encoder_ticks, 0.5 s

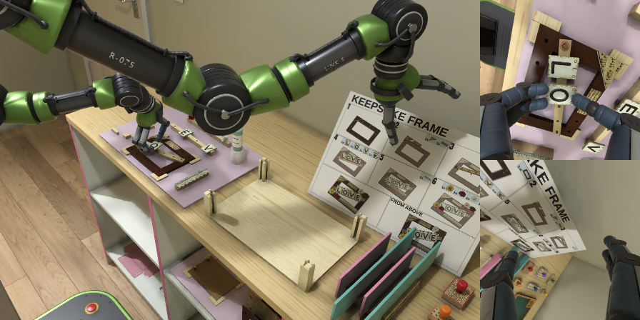R joints 30 48 68 0 -112 0, 722 -590 327, 61 -35 -71, 61 -36 71, 126, tips 0 -75 146, 12 74 147, -12 74 147. L joints -29 -4 101 -30 -69 -131, 459 67 41, 0 0 -100, 96 28 0, 31, tips 0 24 129, 12 -23 130, -12 -23 130. Torso joints 716. Base. Camera -78 -876 769, 56 58 -60, 73 -69 1
2388,2599,2824,2048,779,2050,126,0,-75,146,12,74,147,-12,74,147,1714,1998,3201,1712,1261,560,31,0,24,129,12,-23,130,-12,-23,130,716,0,0,2048

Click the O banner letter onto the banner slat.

2388,2599,2824,2048,779,2050,126,0,-75,146,12,74,147,-12,74,147,1715,1995,3176,1704,1286,582,16,0,13,124,12,-15,127,-12,-15,127,716,0,0,2048
